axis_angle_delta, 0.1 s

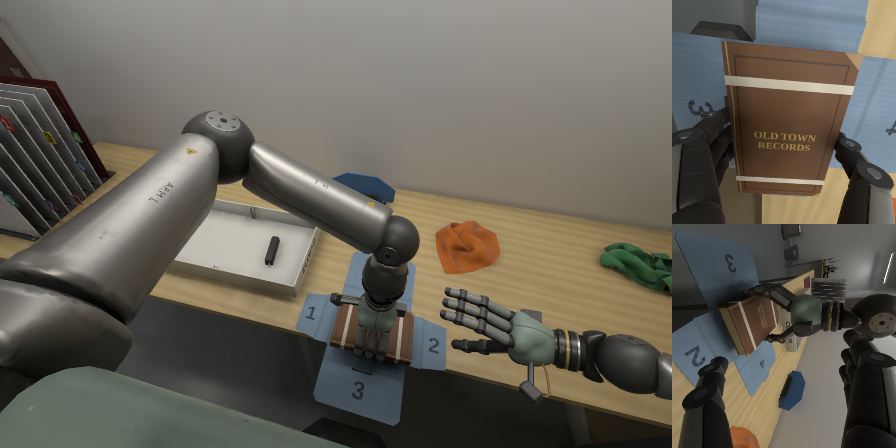R 385 -149 170, 16 91 -38, 7 37 93, 126, tips 0 -76 145, 23 74 147, 0 74 147, -23 74 147. L 391 -2 52, 0 -1 -100, 100 1 0, 107, tips 0 63 145, 23 -61 147, 0 -61 147, -23 -61 147. Base. Camera 130 17 700, 63 16 -76, 25 -97 0

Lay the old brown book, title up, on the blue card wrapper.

right position: 0.0 0.2 0.0; thumb: 0.0 0.0 0.1; index: 0.0 -0.1 0.0; middle: 0.0 -0.1 0.0; ring: 0.0 -0.1 0.0
left position: 0.1 0.2 0.0; rotation: 0.39 -0.87 0.30 0.1; gripper: 9.2; thumb: 0.0 -2.3 0.2; index: 0.0 1.2 0.1; middle: 0.0 1.3 0.2; ring: 0.0 1.3 0.1
base: 0.0 0.0 0.0
